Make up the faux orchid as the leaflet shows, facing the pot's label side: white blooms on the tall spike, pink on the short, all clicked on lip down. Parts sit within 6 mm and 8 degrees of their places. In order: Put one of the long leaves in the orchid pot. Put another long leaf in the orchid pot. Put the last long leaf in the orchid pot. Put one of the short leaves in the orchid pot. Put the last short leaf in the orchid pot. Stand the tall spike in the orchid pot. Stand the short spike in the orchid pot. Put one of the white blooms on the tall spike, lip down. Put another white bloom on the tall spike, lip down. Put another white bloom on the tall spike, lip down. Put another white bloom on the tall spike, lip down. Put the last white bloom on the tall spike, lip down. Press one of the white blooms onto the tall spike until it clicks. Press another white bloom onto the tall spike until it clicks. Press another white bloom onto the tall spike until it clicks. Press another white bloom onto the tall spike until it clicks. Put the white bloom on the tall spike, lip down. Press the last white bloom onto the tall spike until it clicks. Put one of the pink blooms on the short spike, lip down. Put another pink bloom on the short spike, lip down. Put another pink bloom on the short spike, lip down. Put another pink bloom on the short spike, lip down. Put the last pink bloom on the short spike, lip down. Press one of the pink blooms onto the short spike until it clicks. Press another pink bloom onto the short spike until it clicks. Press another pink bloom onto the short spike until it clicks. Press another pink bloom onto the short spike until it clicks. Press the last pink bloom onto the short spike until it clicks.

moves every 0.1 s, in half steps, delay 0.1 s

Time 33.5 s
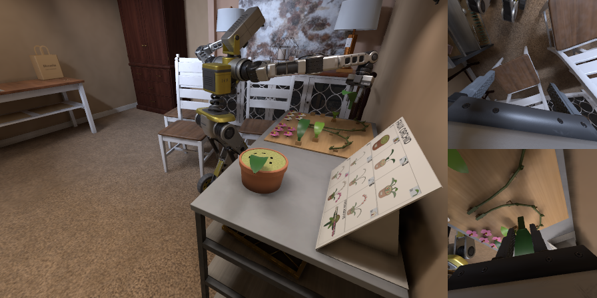C528 R663575509474594478563500423031e604531510 L530556694511599507445500584110e465529717

B500500429
B500500425
R498500500 B500500422
B500500419
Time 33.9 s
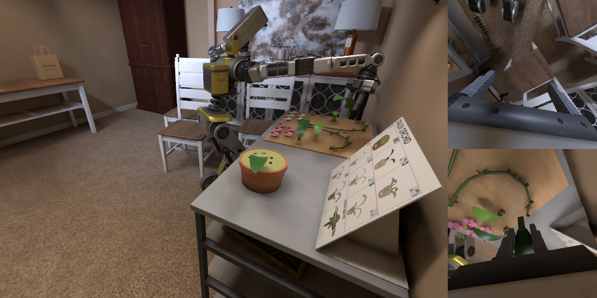C528 R641575477470594484545500411031e583531490 L550556686513599505464500593110e493529723

B500500417
B500500416
B500500416
B500500417
